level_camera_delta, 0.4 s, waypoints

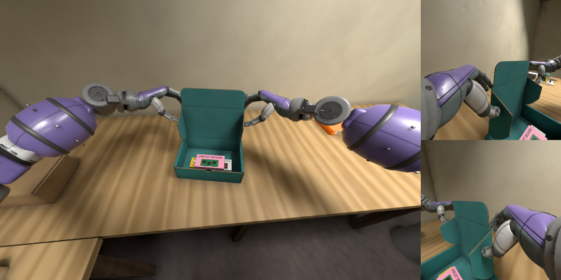R 110 278 384, -74 67 7, -27 -39 88, 51, tips 15 15 124, 21 79 125, 4 81 125, -13 80 122. L -100 278 404, 74 67 -7, -43 39 -81, 49, tips 15 -15 124, 21 -79 125, 4 -80 125, -12 -80 121. Base. Head 0 46. Camera 475, 0 72 69, 100 0 0

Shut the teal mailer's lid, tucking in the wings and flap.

R492507499487513502451t503530494i500479496m501487498r500493500 L508507498487488501455t502478495i499515497m500511499r500508500 B500500500 E500500
